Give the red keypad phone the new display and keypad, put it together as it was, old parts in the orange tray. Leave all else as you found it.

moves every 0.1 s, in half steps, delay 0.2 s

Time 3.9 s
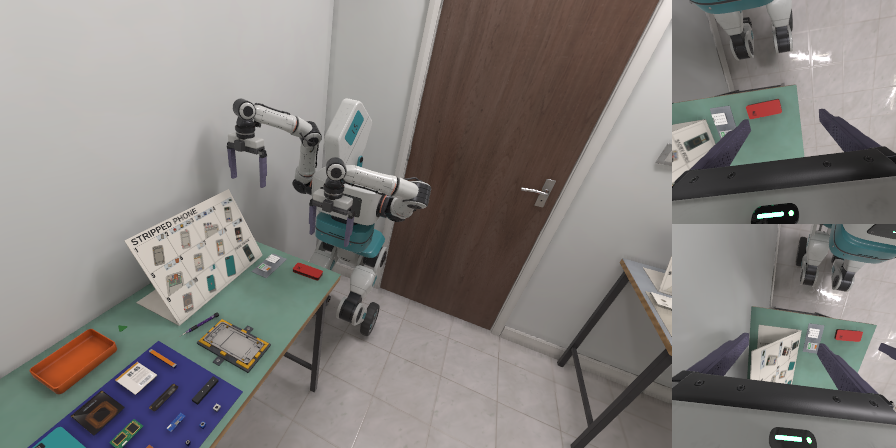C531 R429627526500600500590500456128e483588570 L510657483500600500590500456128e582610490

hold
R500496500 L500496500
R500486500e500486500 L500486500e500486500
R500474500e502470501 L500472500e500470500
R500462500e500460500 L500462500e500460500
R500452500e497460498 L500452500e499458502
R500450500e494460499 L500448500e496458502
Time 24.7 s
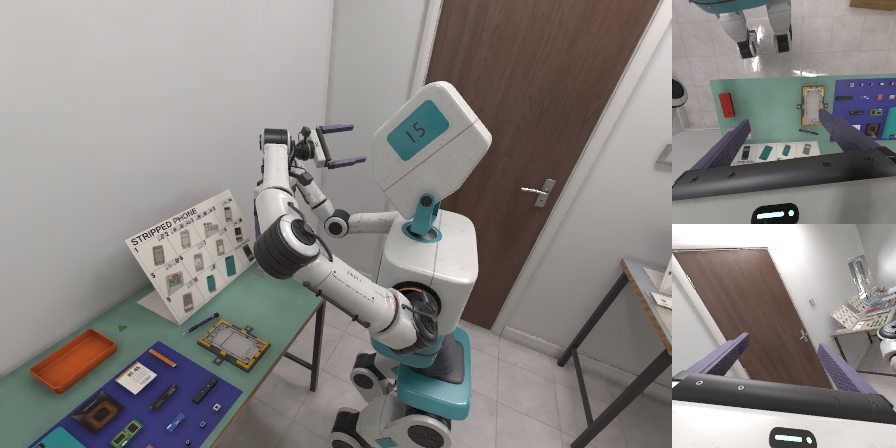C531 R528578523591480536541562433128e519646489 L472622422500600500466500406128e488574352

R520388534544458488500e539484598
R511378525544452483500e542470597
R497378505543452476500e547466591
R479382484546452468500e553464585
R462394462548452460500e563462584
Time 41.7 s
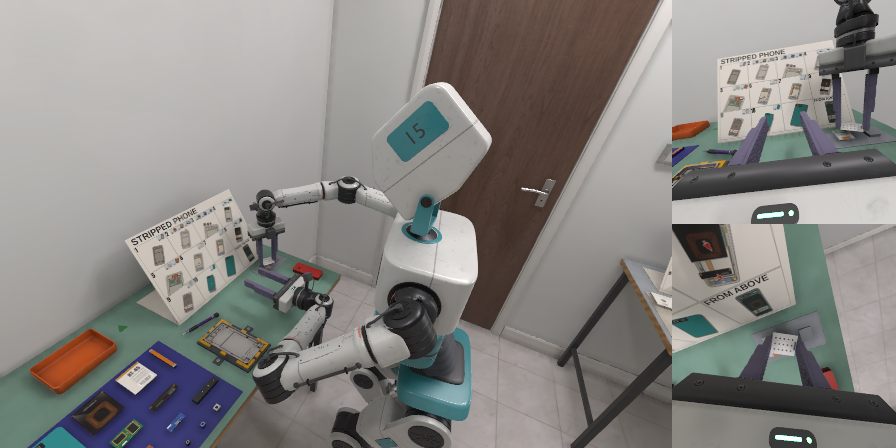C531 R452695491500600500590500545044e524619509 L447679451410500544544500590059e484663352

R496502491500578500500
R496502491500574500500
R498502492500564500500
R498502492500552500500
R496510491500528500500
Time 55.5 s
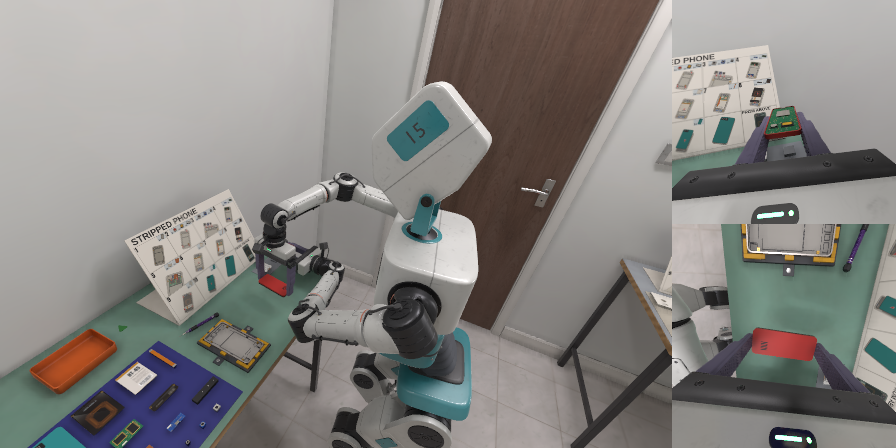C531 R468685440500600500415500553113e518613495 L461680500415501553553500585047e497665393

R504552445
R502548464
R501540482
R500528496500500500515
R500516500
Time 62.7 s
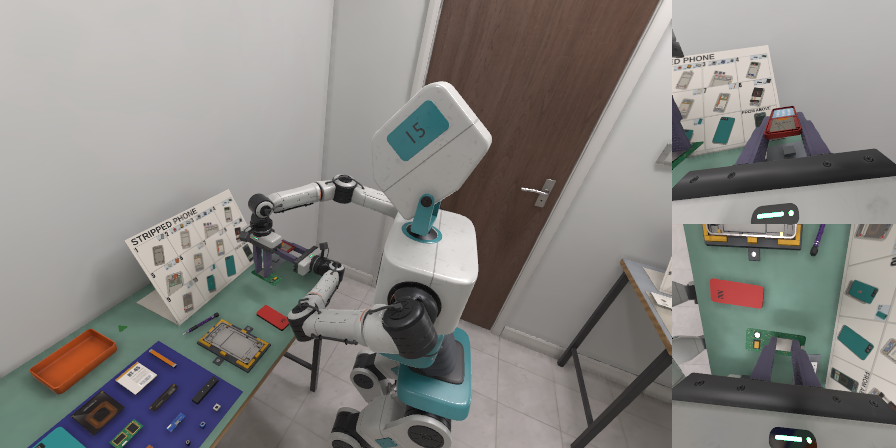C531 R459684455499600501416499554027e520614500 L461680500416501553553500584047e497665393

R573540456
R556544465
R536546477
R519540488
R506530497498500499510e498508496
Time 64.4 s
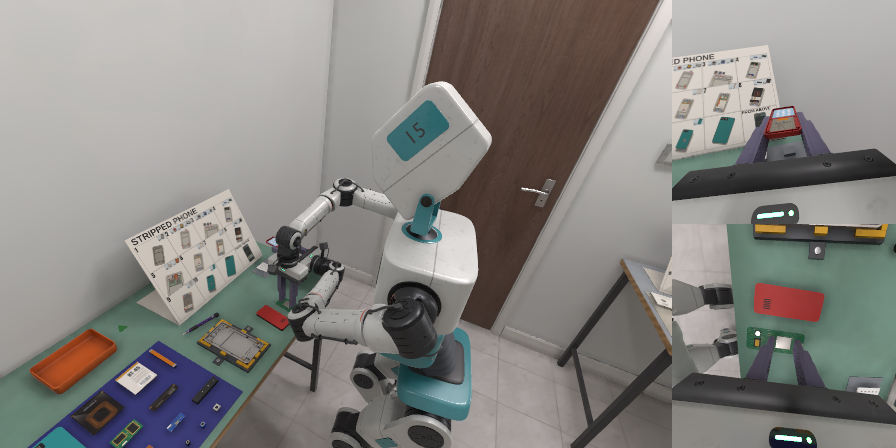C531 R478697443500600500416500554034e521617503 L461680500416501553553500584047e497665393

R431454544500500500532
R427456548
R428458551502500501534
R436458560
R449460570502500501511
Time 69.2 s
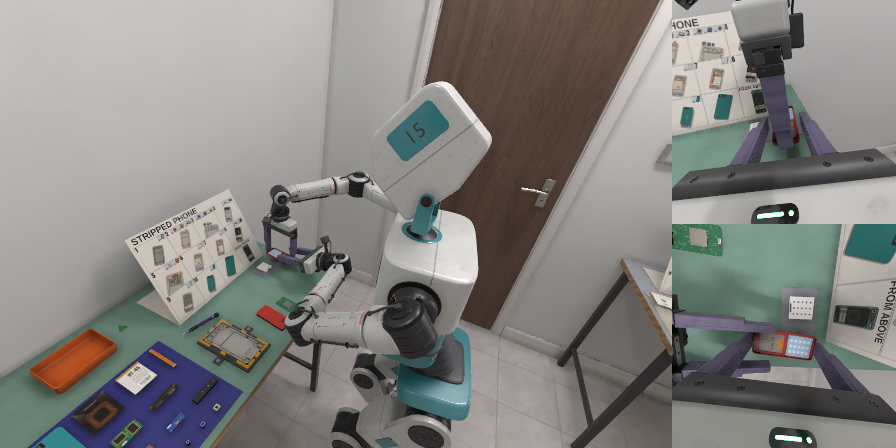C531 R464695498500600500416500554113e534620522 L469688494421533551554500584057e496666390

R500516500 L506532497492500486500
R500514500 L501532498493500489500
R500514500 L500528500494500490500
L500518500
R500502500
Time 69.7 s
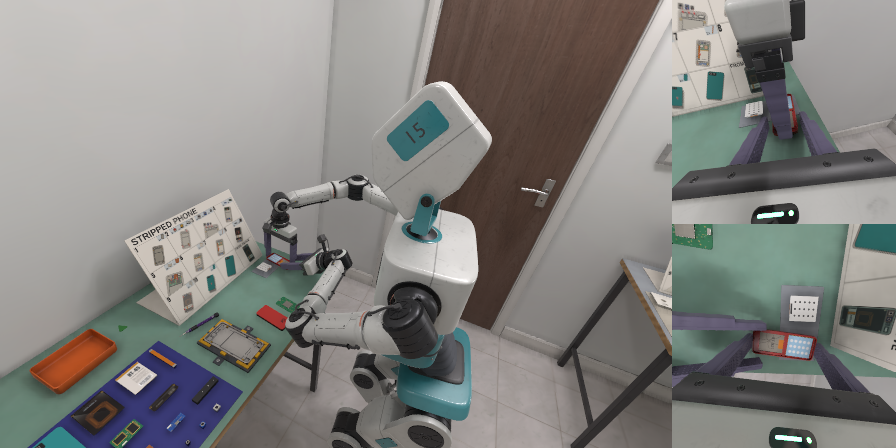C531 R464700498500600500416500554113e534622522 L471696493426548547554500584057e497667390

R500500500
hold
L500500500498500499495
hold
hold
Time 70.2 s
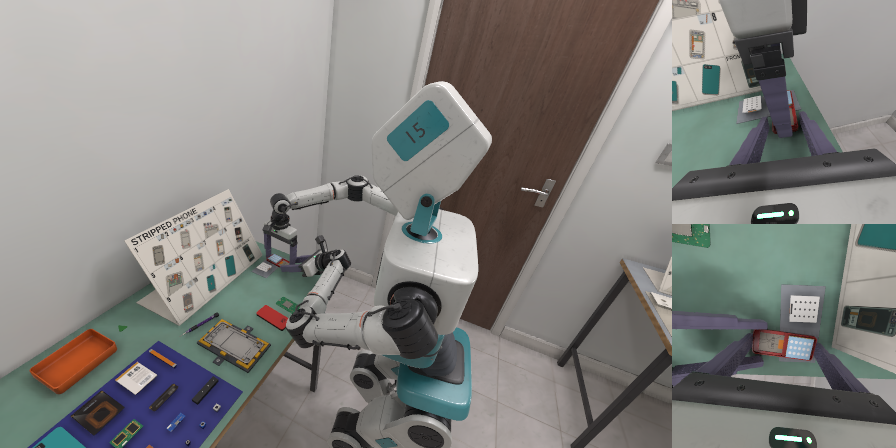C531 R464700498500600500416500554113e534623522 L471698493427550546554500584057e497667390

L500500500502500501495
hold
L500500500500500500495
hold
hold
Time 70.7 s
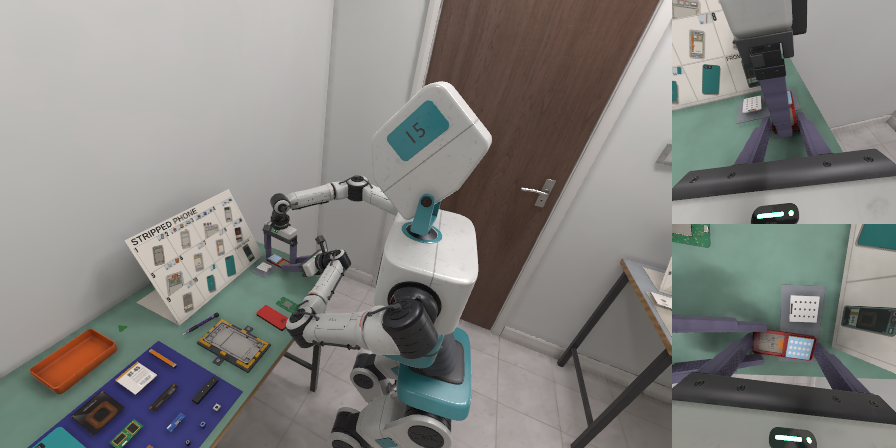C531 R464700498500600500416500554113e534623522 L472698493427550547554500584047e497667390

R500500500500500500515
L500500500500500500495
hold
hold
hold
hold
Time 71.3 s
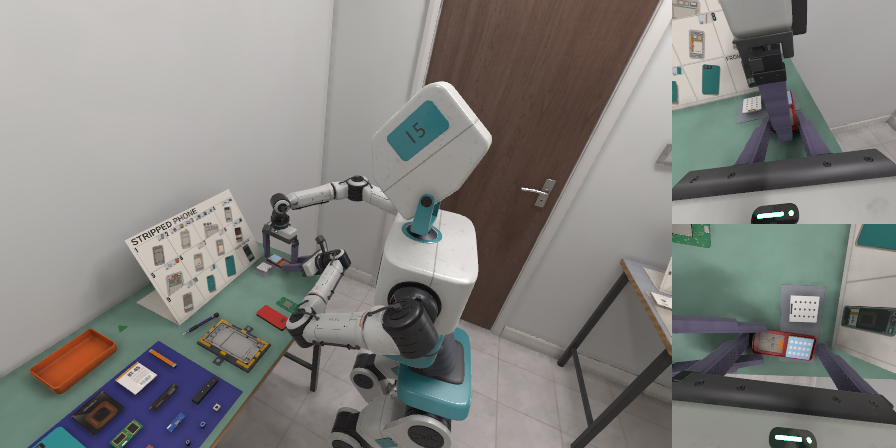C531 R464700498500600500416500554128e534623522 L471698493427550547554500584047e497667390

R500486500500500500493
R500470500500500500460
R496464502500500500460e500476500 Le502500501
R493468505500500500460
R484480507500500500460
R477490512500500500460
R478496515500500500471
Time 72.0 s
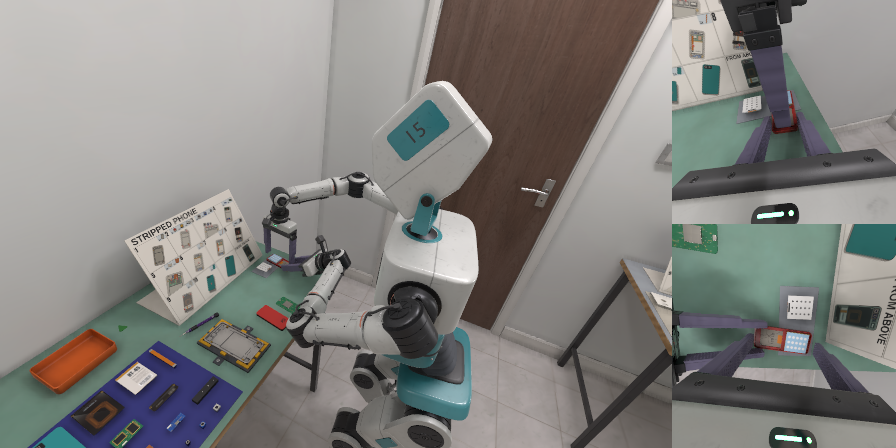C531 R462693499500600500416500554090e533618521 L472698493427550547554500584047e497667390

R481500512
R487502506
hold
hold
hold
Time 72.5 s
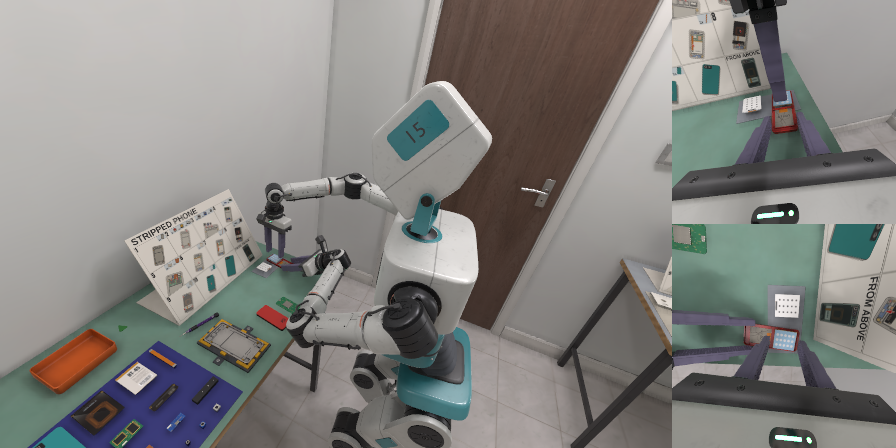C531 R458692501500600500416500554053e531619518 L471698493427550547554500584047e497667390

hold
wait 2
R509508496
R517518491500500500497
R520522489
R518520489
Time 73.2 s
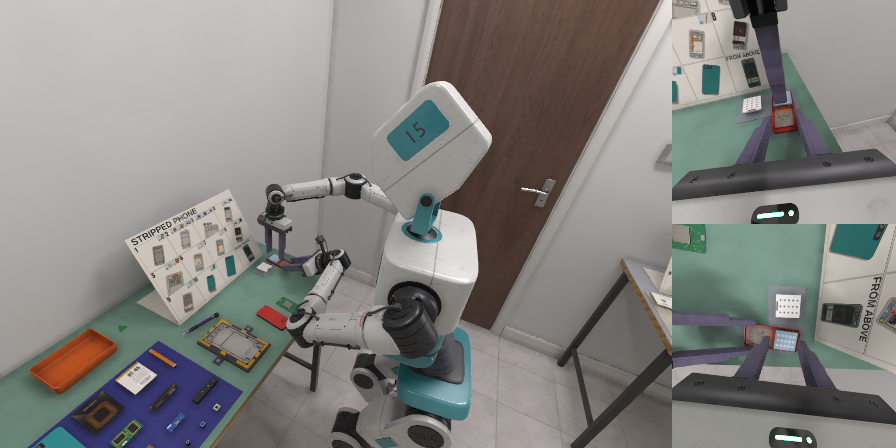C531 R459694501500600500416500554053e532619520 L471698493427550547554500584047e497667390

R511518493
R506514497
R506508497
R510502494
R511502493
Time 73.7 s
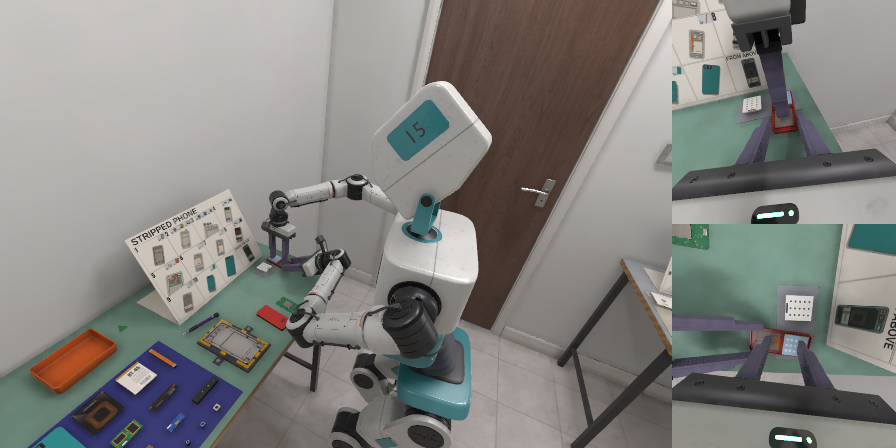C531 R462698499500600500416500554050e533621522 L471698493427550547554500584047e497667390

R511502493
R514502492
R514502492
hold
hold
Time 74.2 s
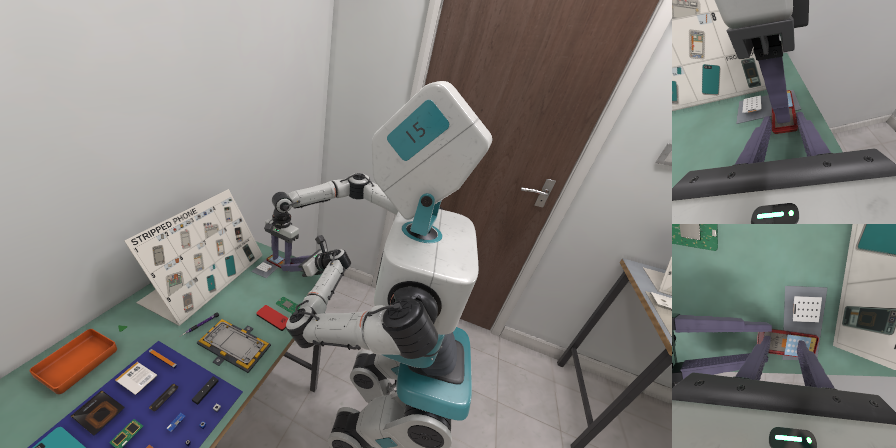C531 R466698497500600500416500554050e535621524 L472698493427550547554500584047e497667390

hold
hold
R501504498
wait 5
R493496505
R482492511
R475492516
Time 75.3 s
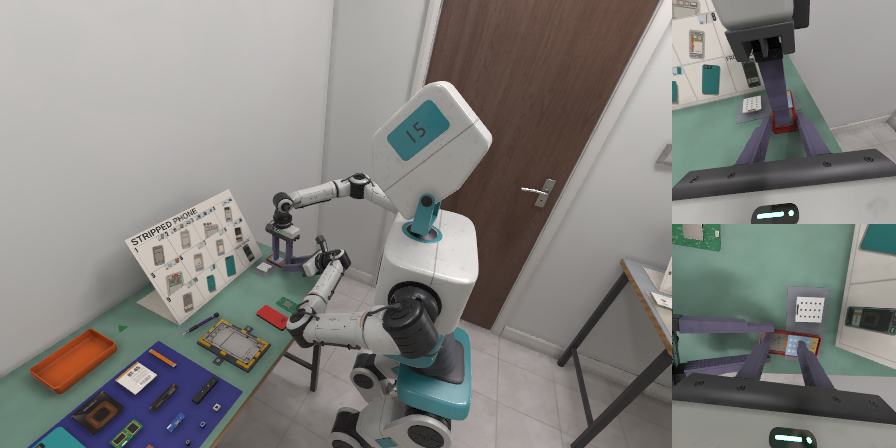C531 R466698496500600500416500554050e535621524 L472698493427550547554500584047e497667390

R474498517
R482506511
R493512505
hold
hold
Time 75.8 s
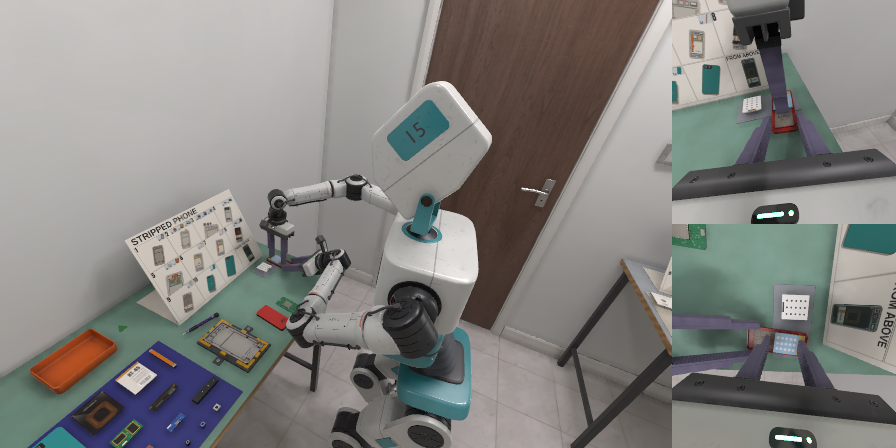C531 R461698500500600499416501554050e532622520 L471698493427550547554500584047e497667390

R500502500
hold
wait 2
R500500500500500500497
hold
hold
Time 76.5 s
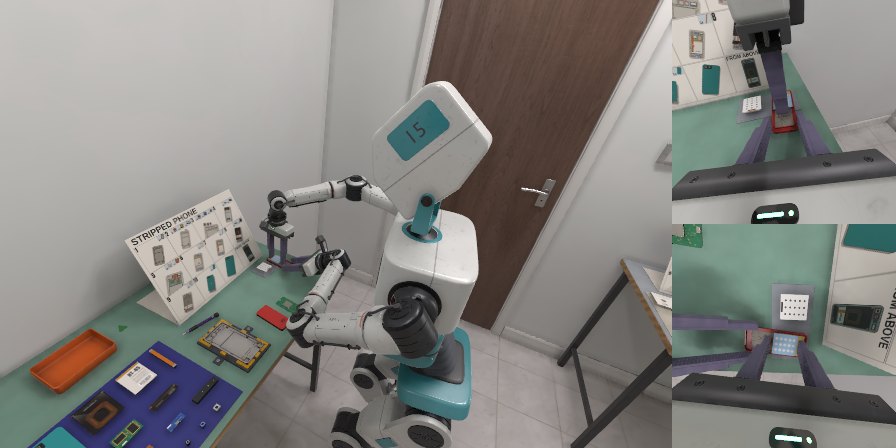C531 R460699500500600500416500554050e532622520 L472698493427550547554500584047e497667390

hold
R500500500500500500497
hold
R500500500500500500497
hold
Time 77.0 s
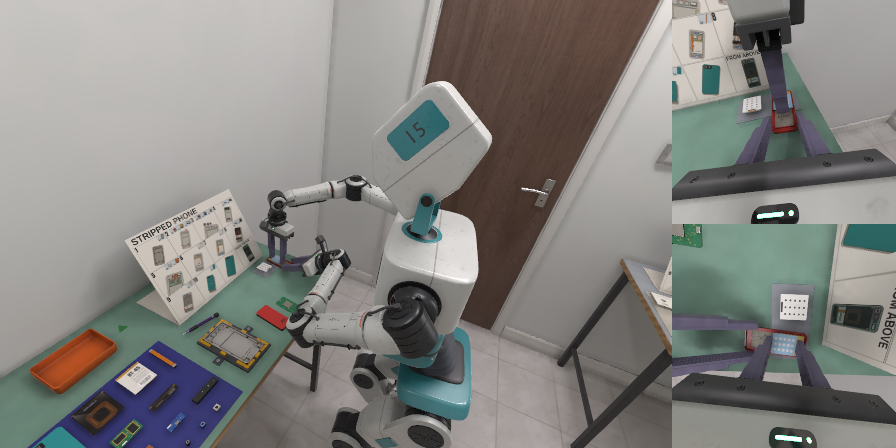C531 R460699500500600500416500554043e532622520 L471698493427550547554500584047e497667390

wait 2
R500486500
R496474495
R482474478500496500500
R468482459500490500500
R463492452500488500500
R464498454500490500500
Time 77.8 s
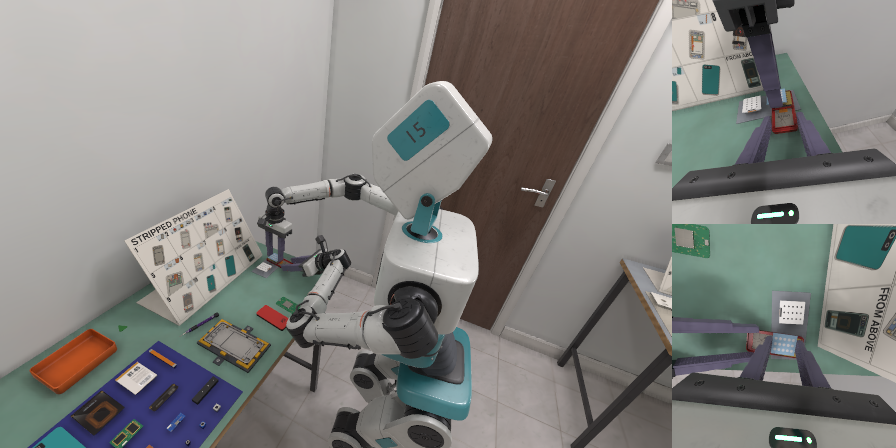C531 R457694495500600500414500551043e529620516 L472698493427550547554500584047e497667390

R472502464500492500500
R480500475502494501500
R489500487
hold
hold
